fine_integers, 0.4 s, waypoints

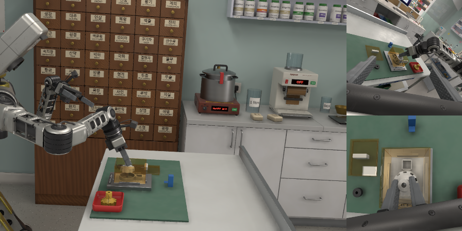R 504 -280 940, 44 -6 -90, -12 -99 0, 21. L 388 26 1113, 48 -84 -24, -75 -54 38, 110. Camera 3 -1825 1540, 39 89 -24, 92 -39 7
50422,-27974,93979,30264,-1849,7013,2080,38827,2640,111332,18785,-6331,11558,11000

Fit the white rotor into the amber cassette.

50388,-27958,93044,30273,-1856,7013,1597,38821,2653,111335,18784,-6332,11559,11000
